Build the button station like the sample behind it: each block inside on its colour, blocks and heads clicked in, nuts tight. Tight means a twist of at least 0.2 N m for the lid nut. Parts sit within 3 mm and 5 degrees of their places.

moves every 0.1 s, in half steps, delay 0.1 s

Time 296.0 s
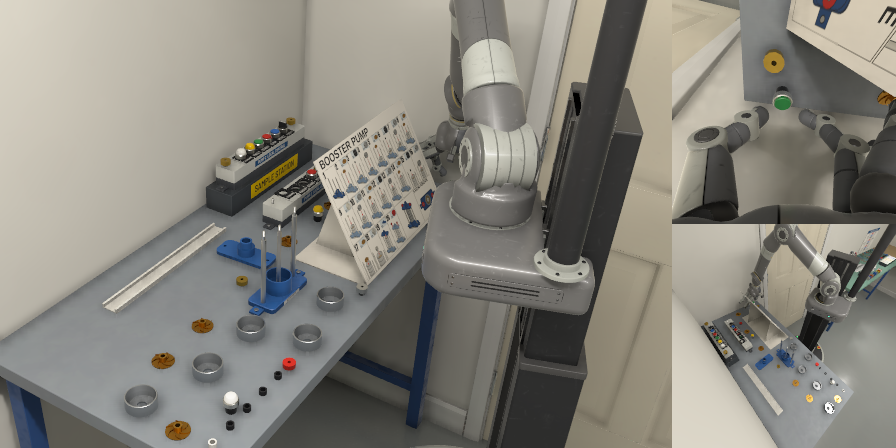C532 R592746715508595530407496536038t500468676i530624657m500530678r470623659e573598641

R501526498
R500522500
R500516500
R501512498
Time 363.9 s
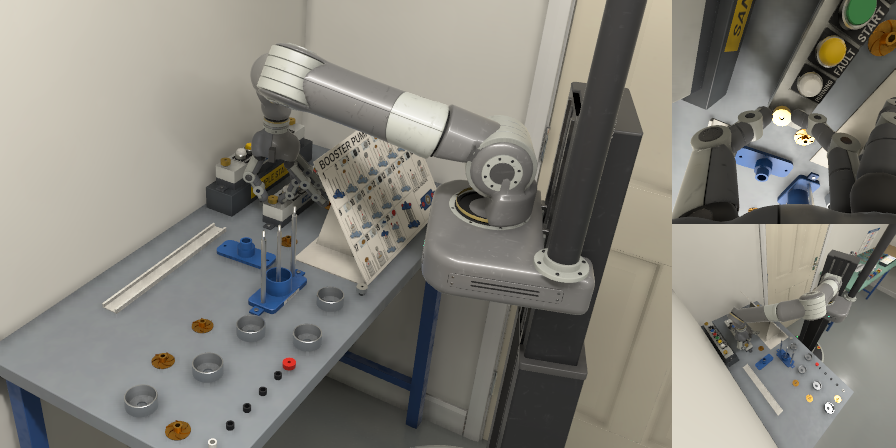C532 R477743670499600500599501487021t500474676i530621660m500519678r470622660e489632581

R500500500500550500500t500525489i500493506m500463480r500492506
R500500500500548500500t500525489i500491507m500463480r500491507
R500500500500548500500i500492506r500492506
R500498500500550500500i500494504r500492505
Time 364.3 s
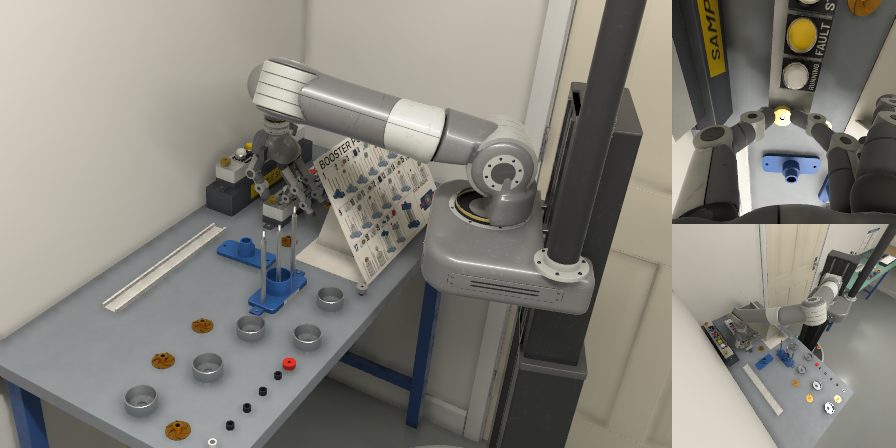C532 R477743669498600501588502452017t500477675i530614666m500517677r470614666e487637578

R499500497500550500500r500494504
R498500499500536500500i500497502r500495503
R500500500i500495503r500494503
R500500500
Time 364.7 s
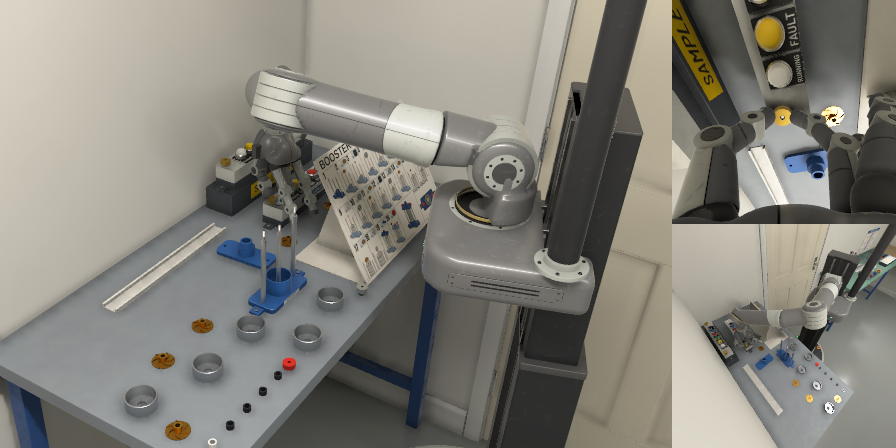C532 R477743669499600501569501428017t500477675i530608670m500517677r470606671e486641576

hold
R500500500500502500500i500497502r500495502
R500500500500514500500
R500500500500534500500r500495502
R500500500500546500500i500500499r500496502
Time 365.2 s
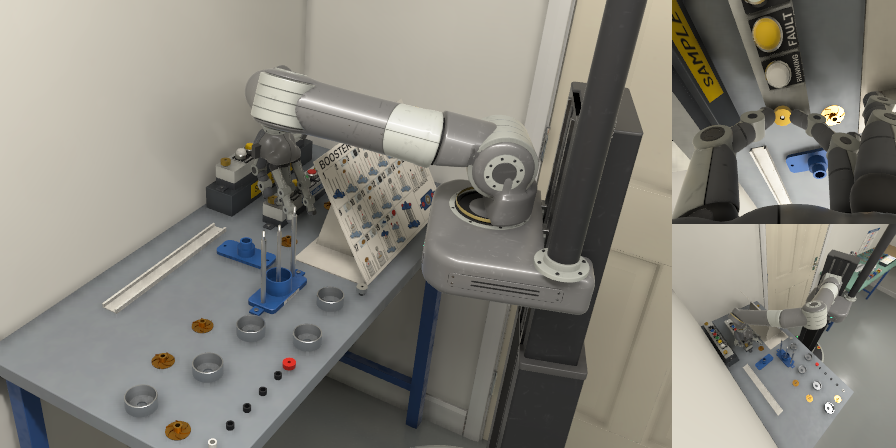C532 R477743669499600501567501425017t500477675i530603673m500517677r470598675e486641576

R500500500500548500500
R500500500500550500500i500499500e495530488
R500500500500550500500i500495502
R500500500500536500500
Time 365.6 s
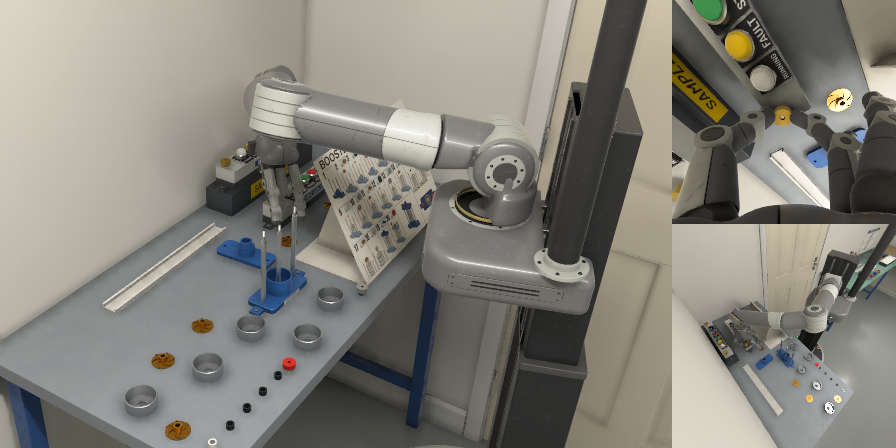C532 R476742669500600501537501407017t500477675i530602673m500517677r470595676e485646574

R500500500500518500500i500495502
Ri500496502
hold
Rt500523490m500464481
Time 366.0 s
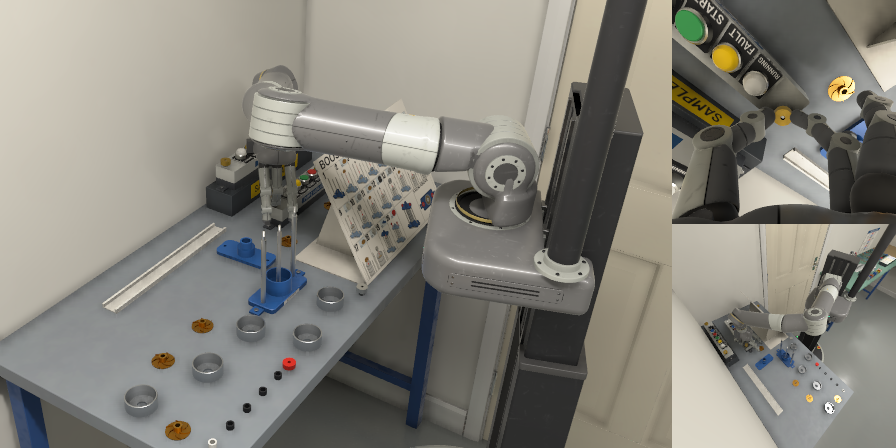C532 R476742669500600502521502402018t500477675i530596676m500518677r470594677e484648573

R500502500500500500500t500511496i500500499m500482493
Rt500499500i500502499m500500501
R500502500500500500500t500498500i500502499m500501500
R500502500500498500500t500497500m500502500
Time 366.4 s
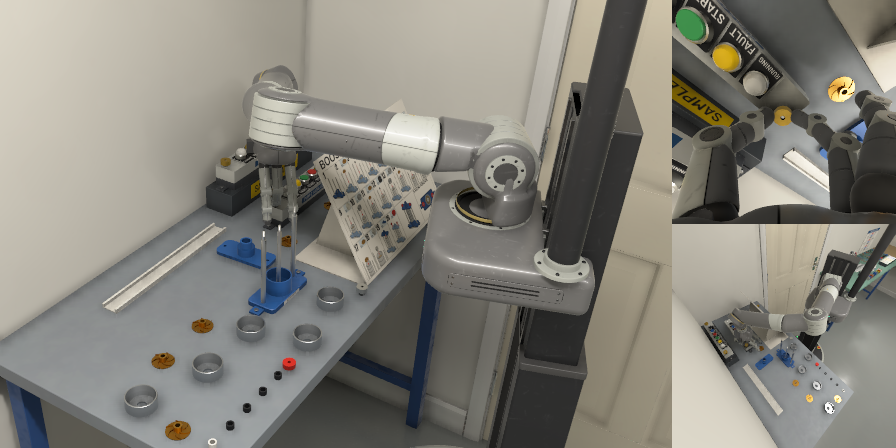C532 R477742669500600502522502402021t500475675i530596675m500519678r470594677e484648573

Rt500497500m500502499
R500500500500496500500
R500500500500490500500m500502500
R500500500500480500500t500501500i500507497m500504500r500507497
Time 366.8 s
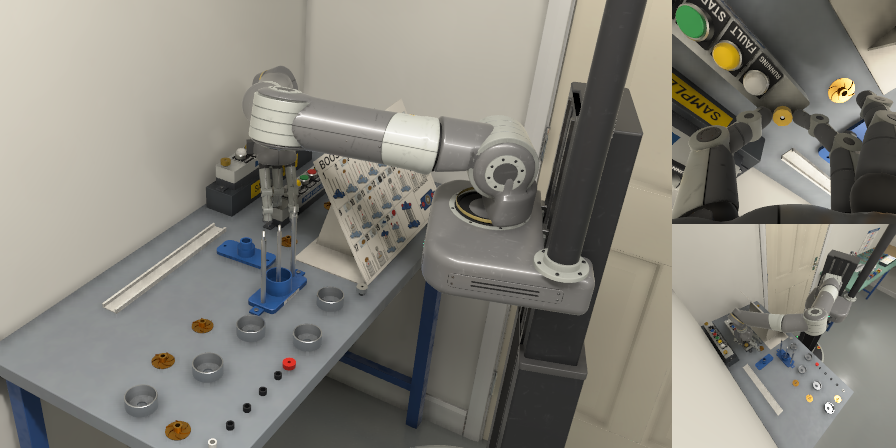C532 R476743669500600502525502403026t500472675i530597675m500521677r470594677e484648573

R501498503500458500500t500501500i500514492r500516492
R501498503500430500500i500513493m500504500
R500500500500412500500i500512492r500513492
R500500500500408500500t500500501i500512492r500510493
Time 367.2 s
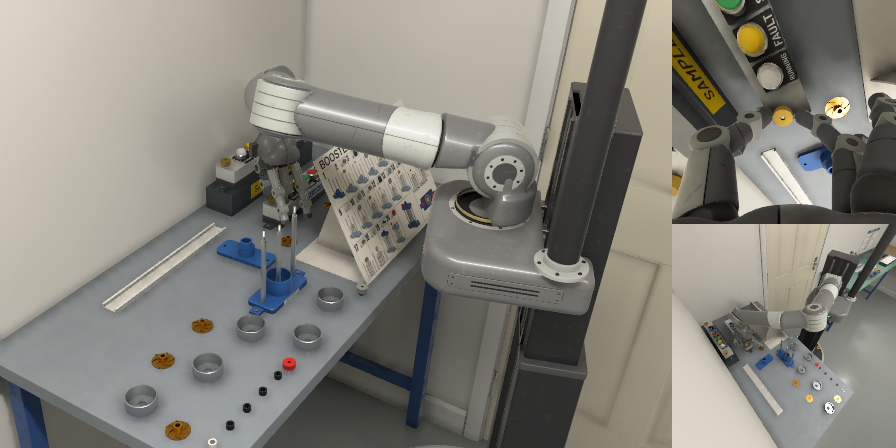C532 R476743669499600501561502421029t500473675i530609669m500525677r470609669e485643575

R502498501500408500500t500499501i500511492m500500501r500509493e509464518
R501498503500408500500r500508493
R501500503500408500500i500504496r500507494
R500500500500410500500
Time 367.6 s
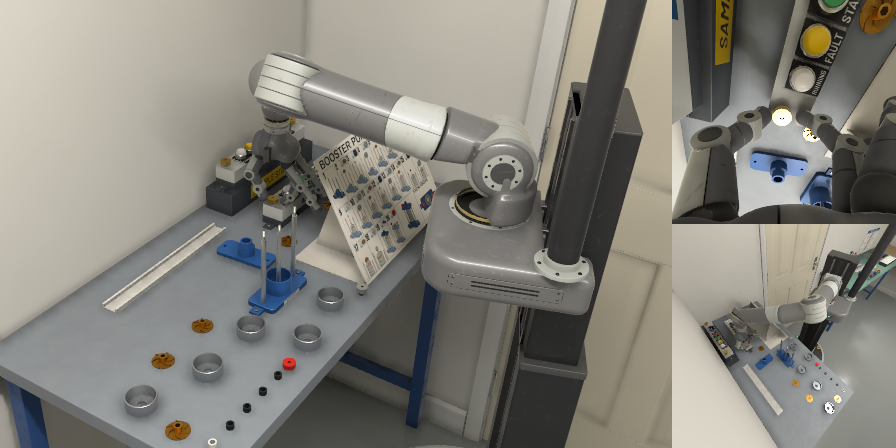C532 R477743670499600500598501480030t500472676i530621660m500526678r470619662e487635579

R500500500500434500500i500502498m500501500
R500500500500470500500
hold
R500500500
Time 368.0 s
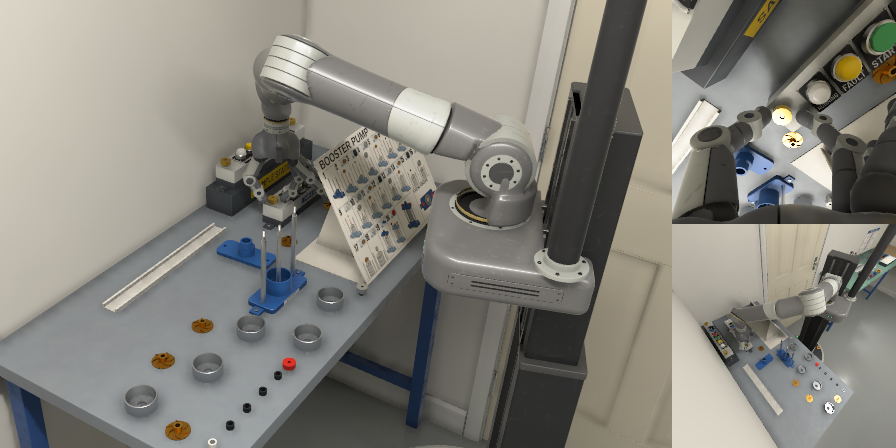C532 R477743670499600500598501519030t500472676i530623658m500526678r470623658e490628582

Rt500501500i500501499m500499500r500502499
R500500500500502500500t500506500m500495500
R500500500500504500500
R500500500500506500500t500501500m500495500
R502500501500510500500m500495500
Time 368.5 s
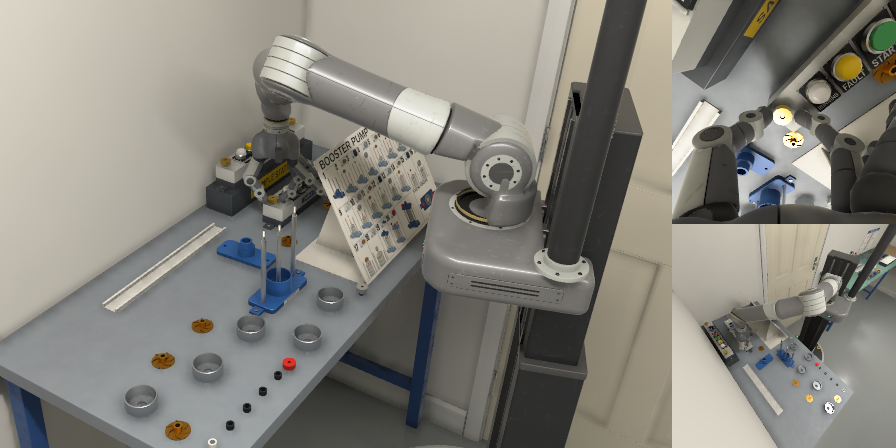C532 R476743670499600500598501518024t500474676i530624657m500522678r470624657e490629582

R502500501500520500500t500502499m500499500
R500500500500536500500t500514495i500497503m500485494r500499501
R501500498500546500500t500524491i500494505m500472487r500495504e490524484
R501500498500550500500t500529487i500493506m500463480r500491507
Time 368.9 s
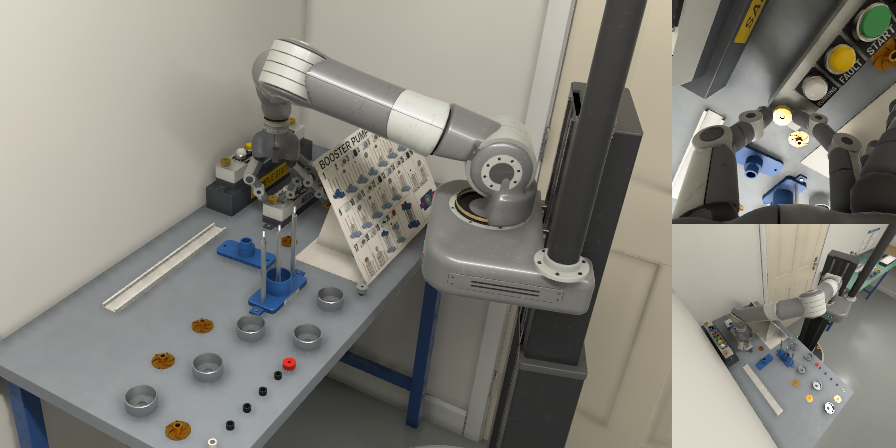C532 R477743670499600500600501501022t500475676i530624657m500520678r470624658e489630581

R501500498500550500500t500527488i500492506r500492507
R502500501500548500500t500527488i500492506r500492506
R502498501500548500500i500492506r500492505
R503500499500550500500i500492505r500492505
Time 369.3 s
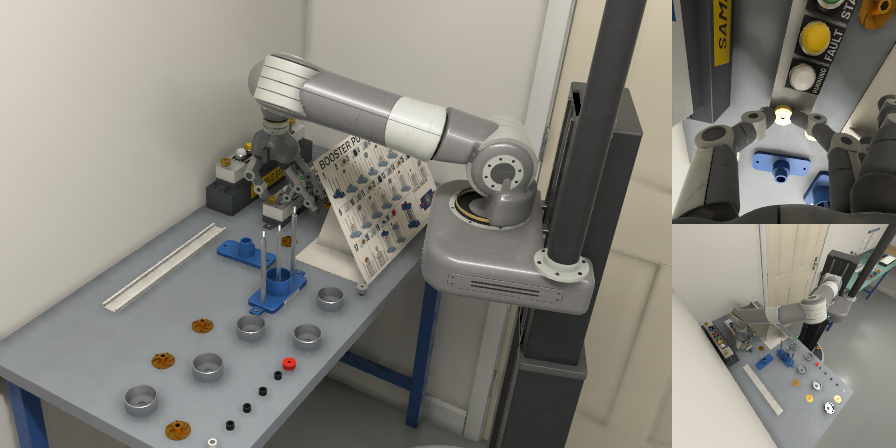C532 R476743669499600501593501464017t500477675i530615665m500518677r470614666e487635578

R503500499500550500500i500492505r500492505
R502500501500550500500i500492505r500492505
R502500501500538500500i500492505r500492504
Ri500492504
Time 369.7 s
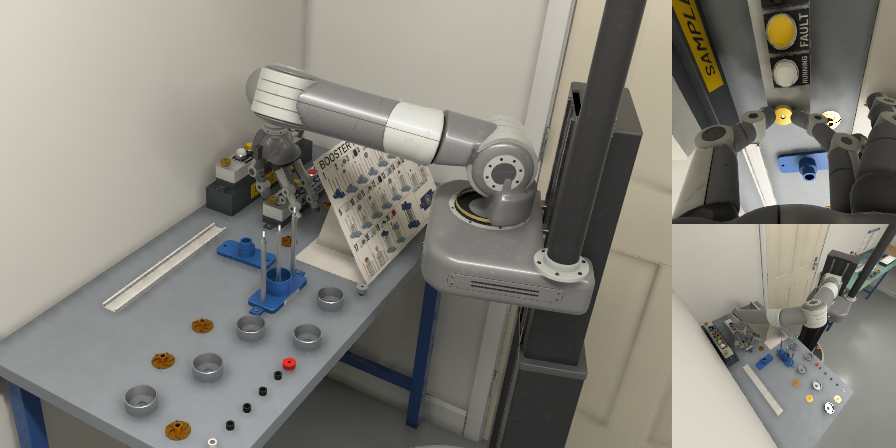C532 R476743669499600501575501434018t500477675i530605671m500519677r470604672e486640576

R501500496500506500500r500496502
Ri500496502r500495502
Ri500497501m500464481
R499502496497512501500
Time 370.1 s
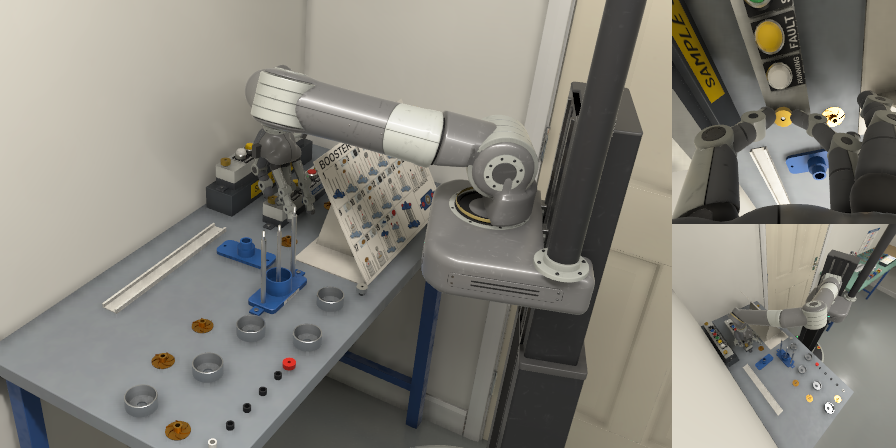C532 R477742670499600502569502427018t500477675i530597675m500518677r470598675e486640576

R499502496497532501500e496520492
R497500495500544500500
R492502491500548500500
R490502493497548501500
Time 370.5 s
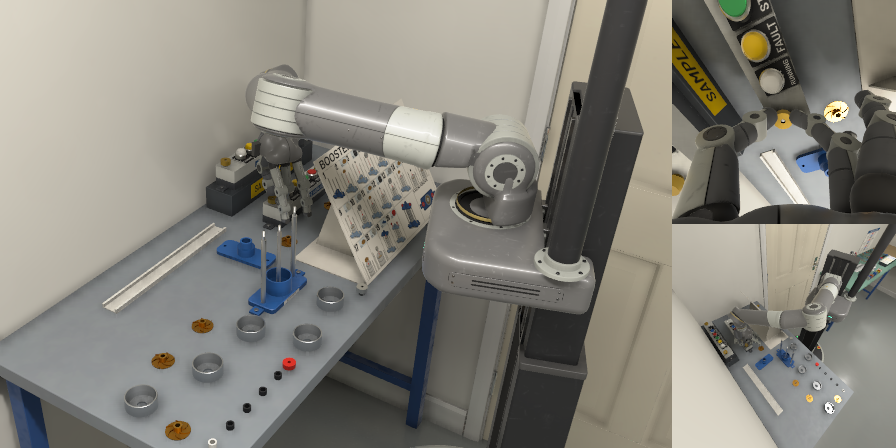C532 R478742670500600502553502415014t500480675i530595676m500517677r470594676e485644574

R490504493497548501500t500523490
R484506491497536501500
hold
hold
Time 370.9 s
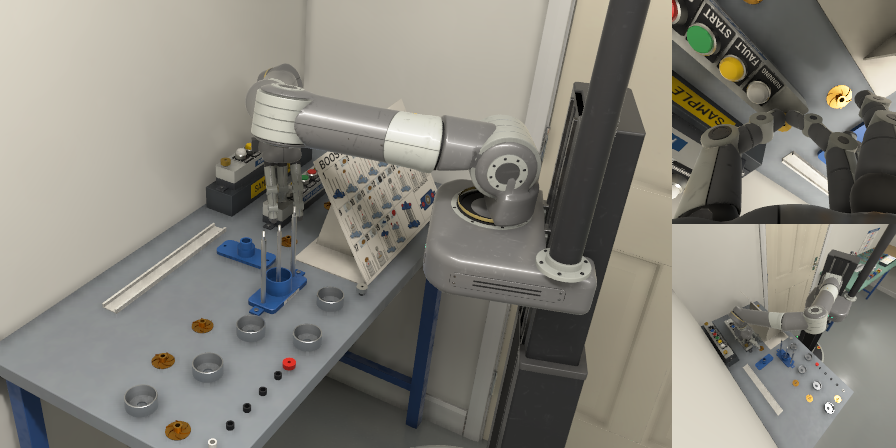C532 R480741670501600502522502402000t500490671i530595676m500512675r470594676e485647573

R497502501500500500500
hold
Rt500510495m500474485
hold
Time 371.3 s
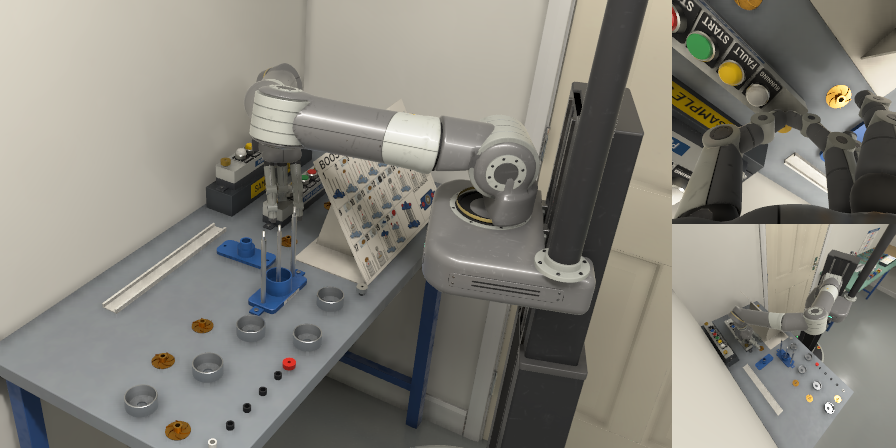C532 R480741670502600502520502402000t500492670i530595676m500509674r470594676e485647573

hold
R498500499500500500500
hold
R497502501
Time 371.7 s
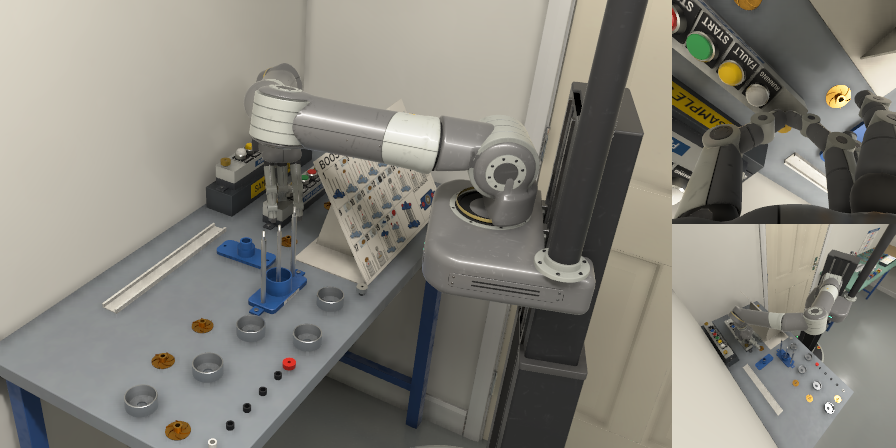C532 R480741670502600502520502402000t500492670i530595676m500509674r470594676e484647573

Rt500509495m500476486
R500500500500500500500
Rt500508495m500477486
Rt500508495m500478486
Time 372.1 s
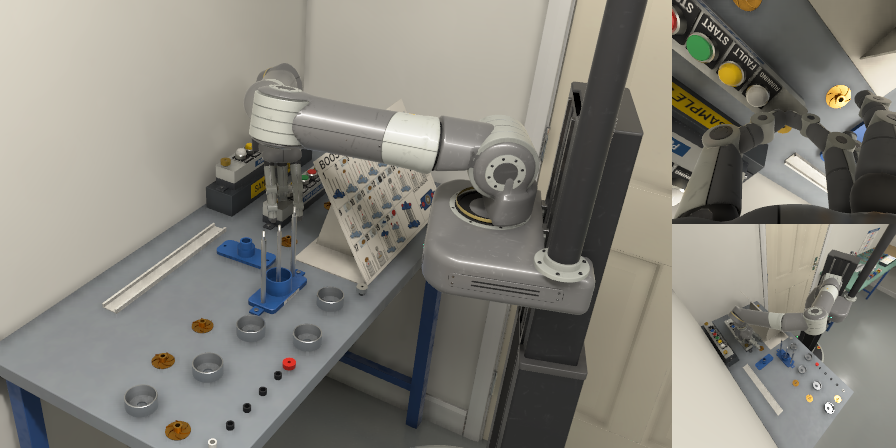C532 R480741670502600502519502402000t500491670i530595676m500508674r470594676e484647573

Rt500507494m500479486
R496500499t500507495m500480487
R484504497499498504500t500500498i500508497m500490493r500508496
R473508494498494506500t500487503i500517491m500509502r500517491
R470508495t500478506i500522487m500522506r500526484
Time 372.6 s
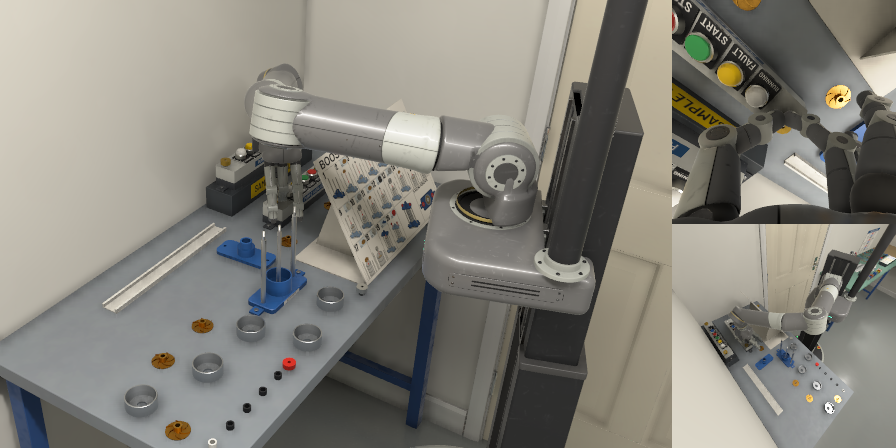C532 R480742670502600502520501402000t500489669i530600674m500509672r470598674e485647573

R475506494499496504500t500478507i500516489m500522507r500519487
R487506496499494502500t500483506i500513490m500517505r500514489
R498502499502492501500t500492503i500509492m500505501
R502500501502486501500t500500501m500501500
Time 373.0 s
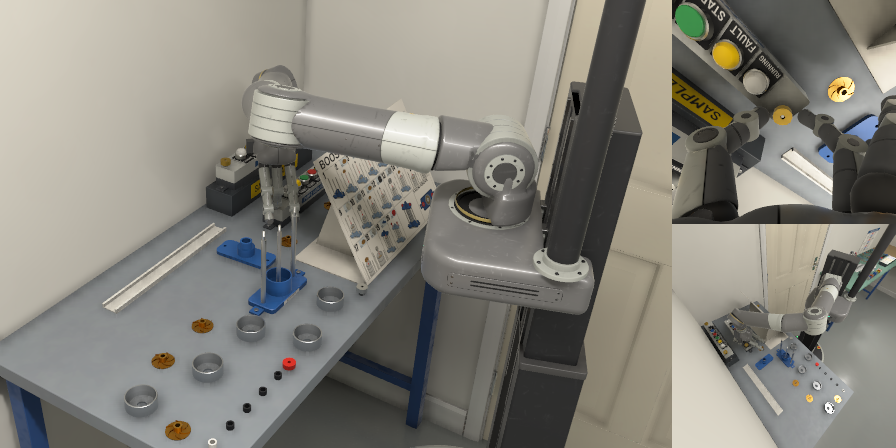C532 R476743669500600501524501403040t500467676i530620661m500531679r470622659e485647573

R501500503500474500500t500503499m500497499
R501500503500448500500t500504499i500501499m500497499
R503500503500422500500m500496499
R509498505500408500500t500502500m500493499e509462519
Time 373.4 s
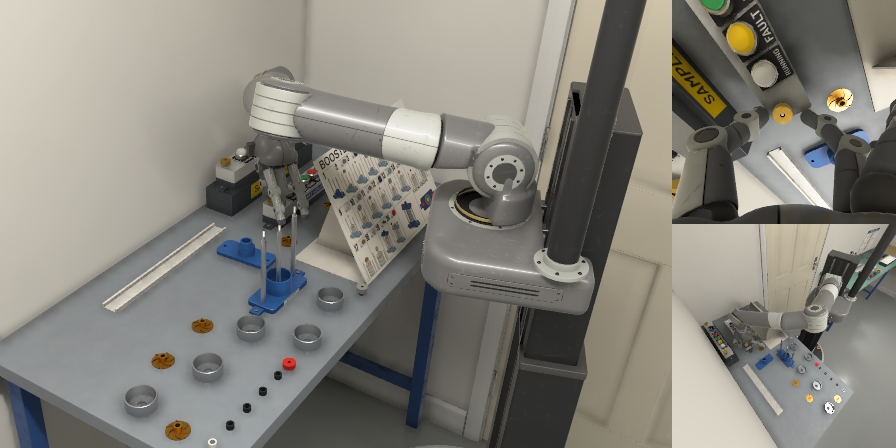C532 R475743668499600501552502415040t500469676i530625657m500532679r470624657e485644574

R515498511503406499500m500492498
R521498519503406497500t500501500m500490498
R524498530505404497500t500502500m500489498
R527498542507400498500m500489498
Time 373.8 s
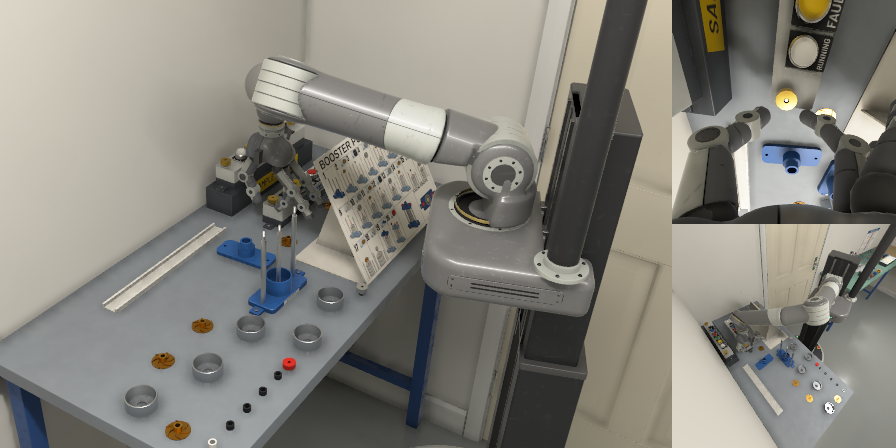C532 R473743664497600497594502466036t500470675i530625657m500530679r470624657e487635577

R526498550509404499500m500491499
R501504509502440501500m500501500
R497498491m500505501
R497498489503496499500e495504488
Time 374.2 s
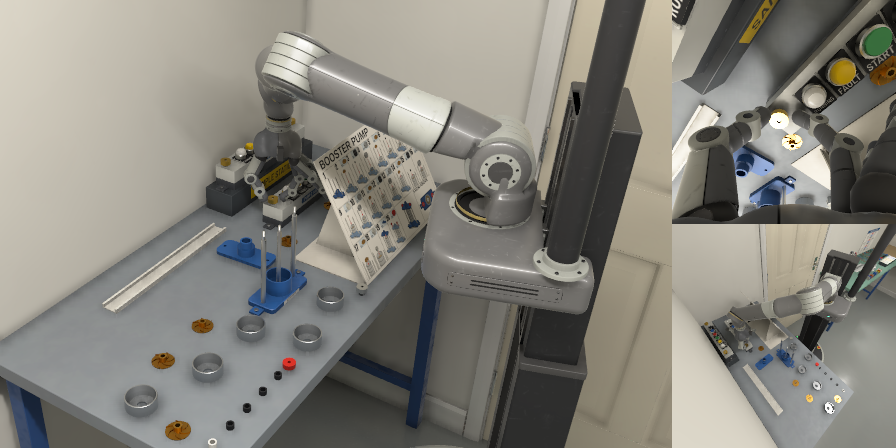C532 R477743671498600499598502518027t500471676i530625657m500521677r470624657e490628584

R499500497t500501500e495506490
hold
R500500500t500504500m500496500
R500500500500502500500
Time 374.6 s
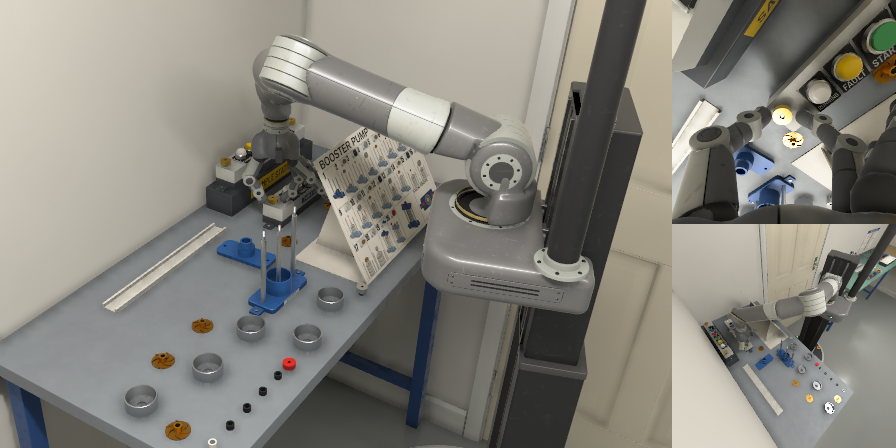C532 R477742669499600500598501519030t500472676i530625657m500525678r470624657e490628582

R501500503500504500500t500505500m500495500
R502500501500508500500t500505500m500496500
R502500501500514500500t500499500m500496500
R502500501500528500500t500501500m500499500
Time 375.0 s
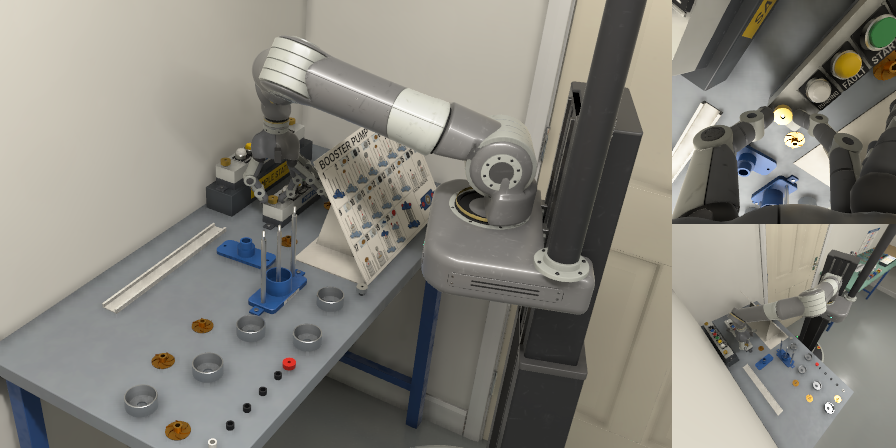C532 R477743669498600500599501514022t500475676i530625657m500521678r470624657e489629582

R502500501500542500500t500511496i500497503m500486494r500497503
R502500501500548500500t500522492i500493506m500472487r500493506
R502500501500548500500t500528487i500493506m500463480r500493506
R502500501500548500500i500492506r500492506
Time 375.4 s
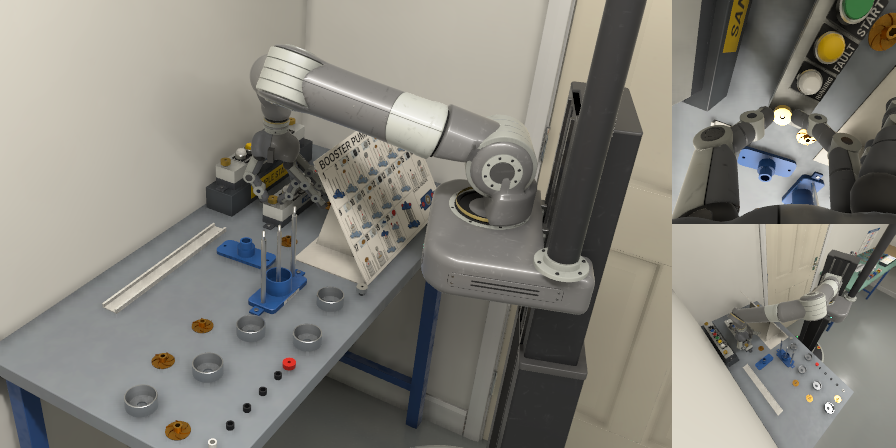C532 R477743669498600500599502483019t500476676i530620661m500518677r470620661e488632580

R501498503500550500500t500527488i500492506r500492506
R502498501500550500500i500492506r500492506e493524489
R503498499500548500500i500492505r500492505
R503500499500548500500t500523491i500492505m500468484r500492505
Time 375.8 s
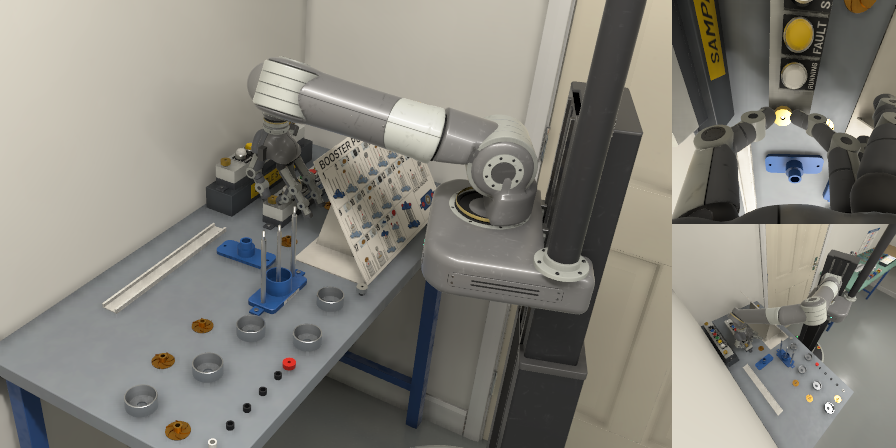C532 R476743669499600501586502448017t500477675i530611667m500518677r470611668e487636578

R502500501500546500500t500525489i500492505m500464481r500492505
R502500501500530500500i500492505r500492505
R501502498t500526489i500492504
Rt500525489i500495502
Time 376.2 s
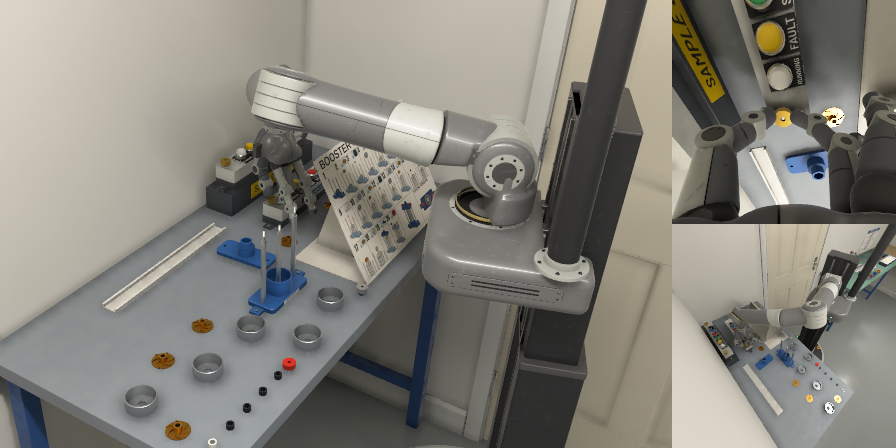C532 R477742670499600502569502427015t500479674i530602673m500517677r470601674e486640576

R490506491t500521491i500497501m500467483
R497502501500500500500t500515494i500497501m500472485 B500500500
hold
Rt500515493m500471483
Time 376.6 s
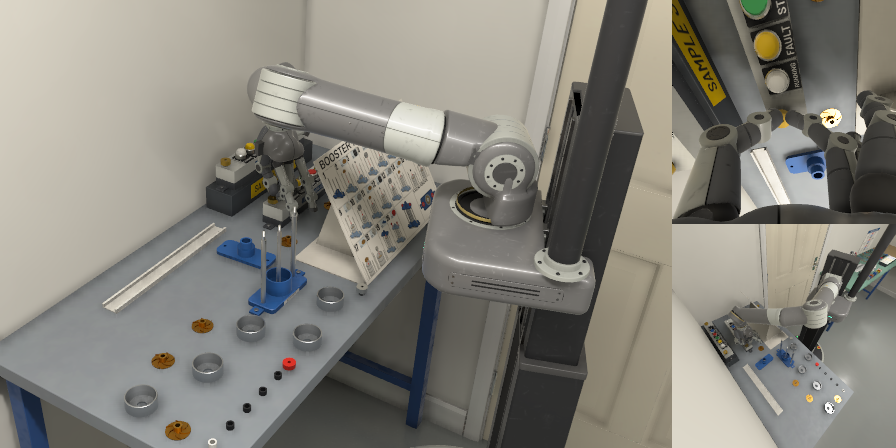C532 R479741671499600503568502427001t500487672i530596675m500511675r470599675e486639576

hold
R500500500500500500500
hold
hold
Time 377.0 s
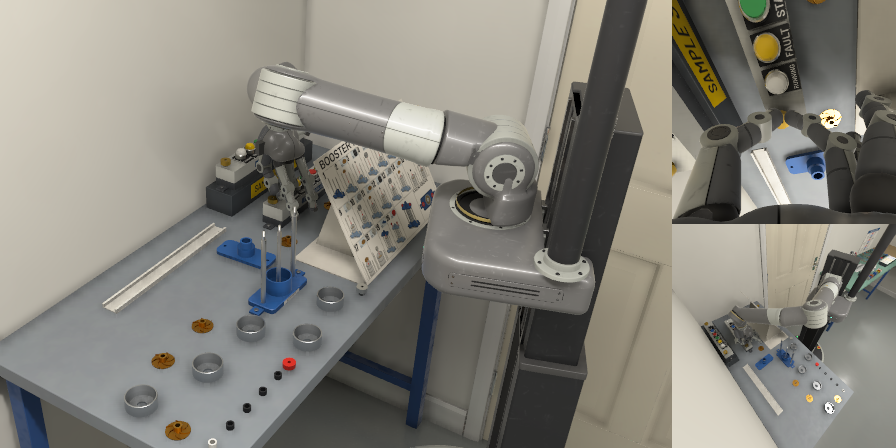C532 R479741671500600503568502426000t500487672i530595676m500510675r470599675e486639576

hold
R500500500500500500500
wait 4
Rt500513494i500501500m500477487r500502499
Rt500503498i500512494m500491495r500511493
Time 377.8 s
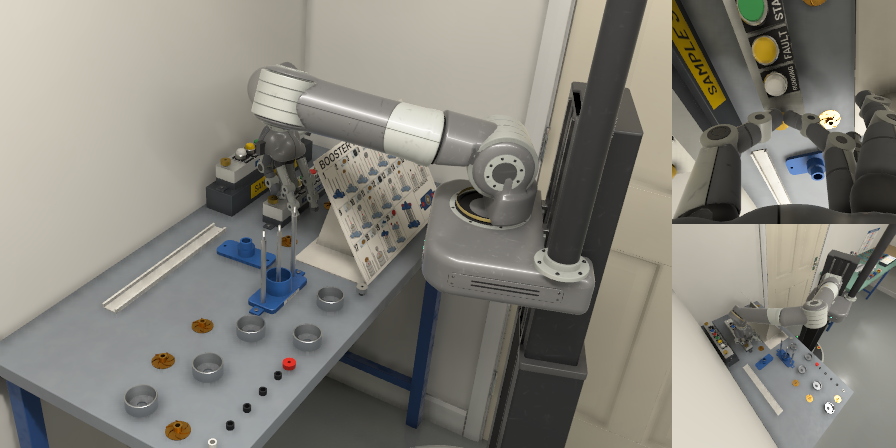C532 R479741671500600503567502426000t500487672i530595676m500509674r470599675e486639576

Rt500489502i500523487m500510502r500515491
Rt500484504i500522486m500518504r500521485
Rt500482504i500518487m500521504r500516487
Rt500488502m500513502
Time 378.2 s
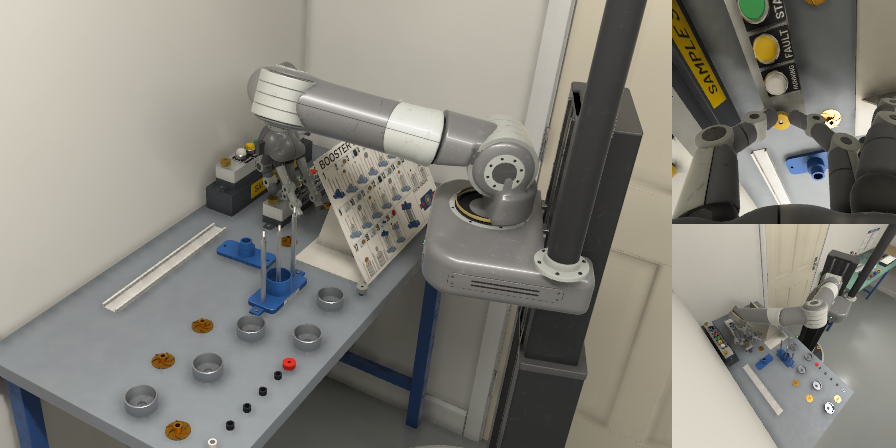C532 R479741671500600503567502426019t500477675i530617663m500520677r470618663e486639576

Rt500495501i500505495m500504501r500505496
Rt500499500i500503497r500503497
R497502497t500501500
R488504492497498501500r500505496
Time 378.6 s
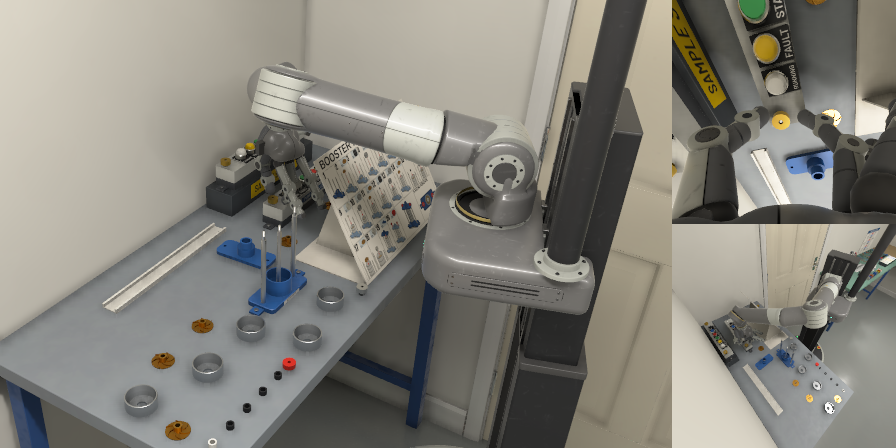C532 R479741671500600503568502426035t500469676i530624657m500528678r470620661e486639576

R485500489497496501500r500505496
R491484495
R497470501r500504496
R502462507r500502498
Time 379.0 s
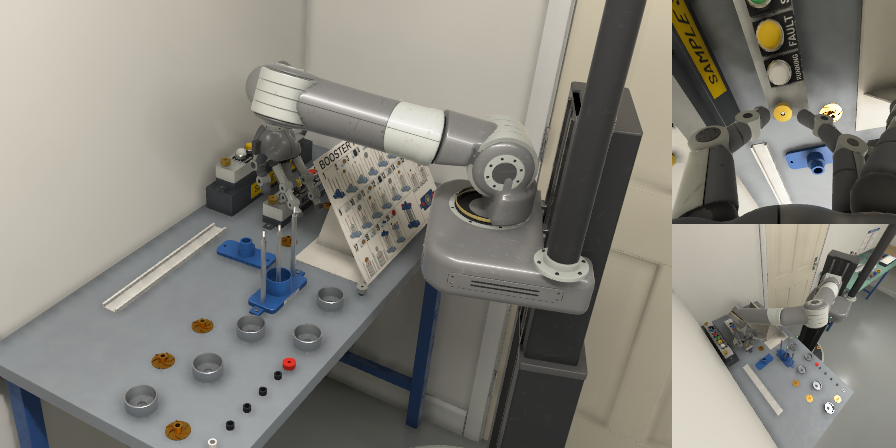C532 R477739669499600502569502428034t500470676i530625657m500527678r470623659e486638575

R506456521498504499500
R509446545498506499500
R518432562500510500500
R532416566498514499500
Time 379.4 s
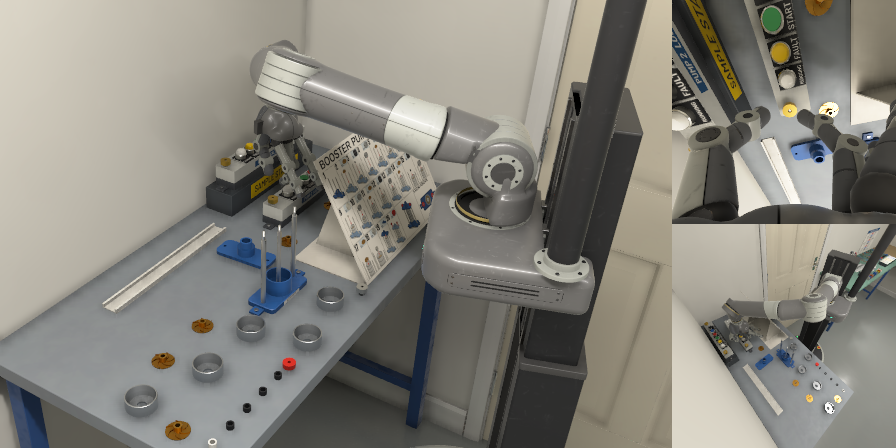C532 R478728676499600501566501425034t500470676i530625657m500527678r470624657e488633579

R540400561498516499500
R549394553500516500500
R554394548500518500500e528456538
R560398544498520499500e530460539
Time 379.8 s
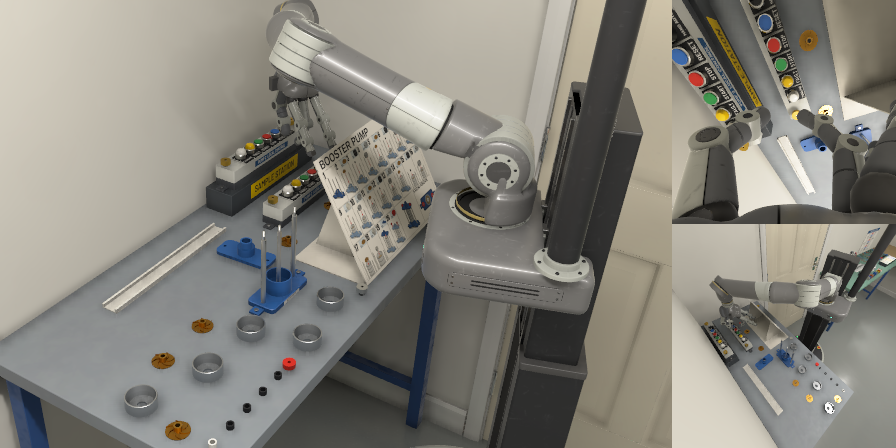C532 R487706689499600501557501418034t500470676i530625657m500527678r470625657e493623590

R571408541498522499500
R588422540498526499500
R606442537498530499500
R616460532499534497500
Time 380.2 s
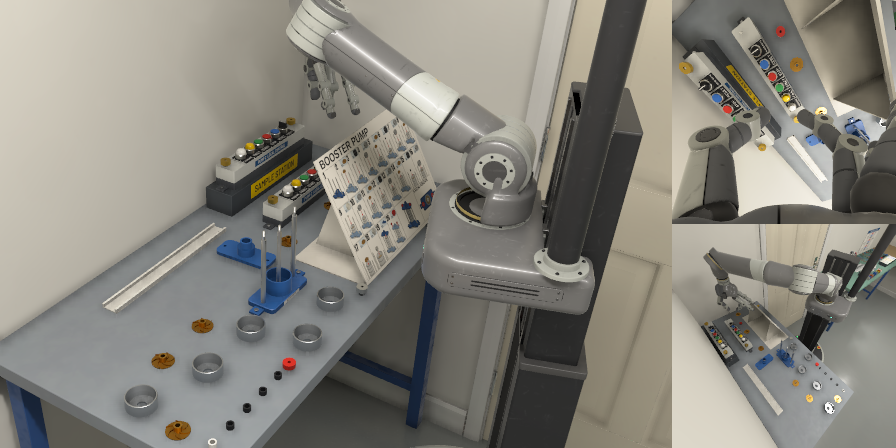C532 R505687698500600500540500409034t500470676i530625657m500527678r470625657e500615598

R620476525497534497500
R624490518496534499500
R626500512498534499500
R628502506498532499500
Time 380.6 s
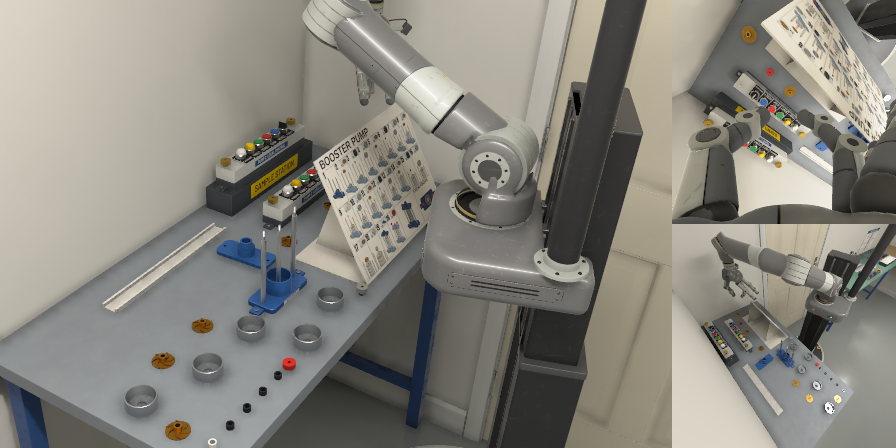C532 R532683703500600497515497401034t500470676i530625657m500527678r470625657e507611608

R621514502498524499500
R609544500498514499500e519520541
R592576499
R578596499501500498500
